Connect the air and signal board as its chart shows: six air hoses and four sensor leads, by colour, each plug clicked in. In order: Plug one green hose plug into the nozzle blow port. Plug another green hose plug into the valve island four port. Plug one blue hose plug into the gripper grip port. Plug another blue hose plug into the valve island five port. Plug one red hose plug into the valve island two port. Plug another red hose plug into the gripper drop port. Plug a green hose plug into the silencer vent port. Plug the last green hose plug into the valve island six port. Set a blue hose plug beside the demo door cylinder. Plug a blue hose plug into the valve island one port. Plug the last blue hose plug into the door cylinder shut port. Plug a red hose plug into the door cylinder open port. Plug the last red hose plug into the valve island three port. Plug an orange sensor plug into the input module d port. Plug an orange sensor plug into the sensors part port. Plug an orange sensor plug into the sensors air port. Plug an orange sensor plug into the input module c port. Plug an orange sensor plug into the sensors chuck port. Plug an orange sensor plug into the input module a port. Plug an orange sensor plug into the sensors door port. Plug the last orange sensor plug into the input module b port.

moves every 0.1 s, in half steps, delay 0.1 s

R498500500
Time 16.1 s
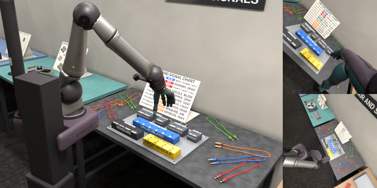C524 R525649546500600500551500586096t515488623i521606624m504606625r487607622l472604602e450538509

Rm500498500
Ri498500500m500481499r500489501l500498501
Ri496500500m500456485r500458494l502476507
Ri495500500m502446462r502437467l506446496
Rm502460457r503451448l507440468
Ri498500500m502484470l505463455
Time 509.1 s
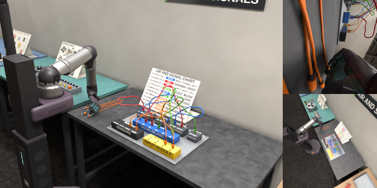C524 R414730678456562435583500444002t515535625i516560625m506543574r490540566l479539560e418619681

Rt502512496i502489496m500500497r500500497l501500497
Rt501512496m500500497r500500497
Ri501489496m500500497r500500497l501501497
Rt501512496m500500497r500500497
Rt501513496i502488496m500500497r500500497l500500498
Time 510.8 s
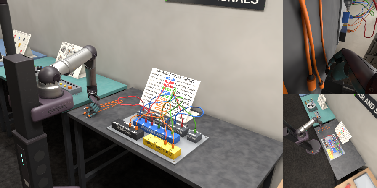C524 R414729678456562435583499444001t515536624i518559625m507545563r490543556l478542551e418619681

R517440522e498456490
R532414538504500499500t508516494i491484492m500500499e498442486
R542390550506500497500t507507498i489494498r500501499e497428480
R545380554507500495500t508504500i492494498e495426479
R545374554507500495500t507508498i500490497
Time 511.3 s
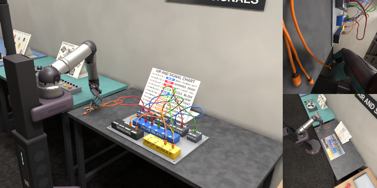C524 R419716684457563436583500444000t508538623i517559625m507545562r490543556l478542551e418610679

R543374554509500495500t502511497i502487496
R545372554509500495500t499513495i502486495
R542372552507500495500t499514495i503485494
R542372552507498495500t500515494i503484493
R542374552507498495500t501517494i503482493
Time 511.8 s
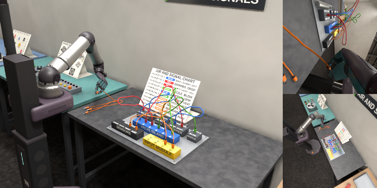C524 R428690696459569440583500444000t509536624i516559625m507545562r490543556l478542551e417595673

R542372548507496495500t503519493i502482493e482464487
R541368540507494495500t505521492i502480492e478462487
R537364529509492495500e465452485
R532360513509492495500t509520493i503481491e453442483
R526358498507490495500t510516495i503485493e440434477
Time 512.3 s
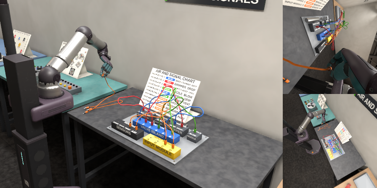C524 R438663707464574443585500447000t501539621i516555624m507545562r490543556l478542551e413586670

R515358481506488497500e435428470
R508358471504486497500e430428464
R502360463502486500500t516516496e428434463
R500358460500484500500e426442463
R500360460498484500500e426450467
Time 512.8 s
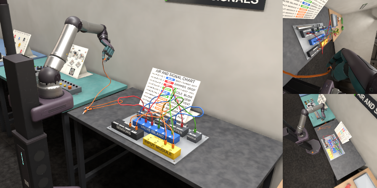C524 R441633704471577443589500454000t500540621i519554624m507545562r490543556l478542551e399571663

R500360460500484500500e424458469
R500360460500484500500t515517495i501485493e427468475
R500360460500482500500e432474476
R498362458500480500500t514518494i500484492e438480477
R498374462500480500500e452482479
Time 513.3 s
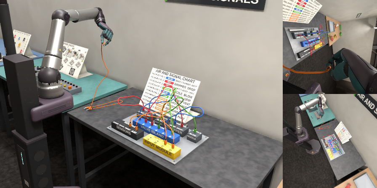C524 R441604696478577440594500465000t504541622i522554624m507545562r490543556l478542551e384562657

R498394474498480500500e471486480
R506422487498478500500e488490488
R516454502498478500500
R530478512500478500500
R541492518500478498500
